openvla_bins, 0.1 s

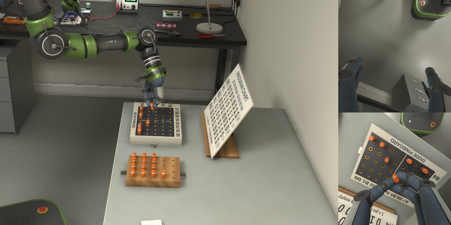R -56 -33 1719, -5 88 47, -59 -40 70, 0, tips 0 -7 143, 12 12 147, -12 -1 141. L -491 -429 2346, -5 88 47, -91 15 -39, 126, tips 0 75 145, 12 -74 147, -12 -74 147. Base. Camera 895, 5 -88 -47

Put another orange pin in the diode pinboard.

126 125 143 128 128 128 0 128 128 128 128 128 128 128 128 128 128 128 128 128 128 128 255 128 128 128 128 128 128 128 128 128 128 128 128
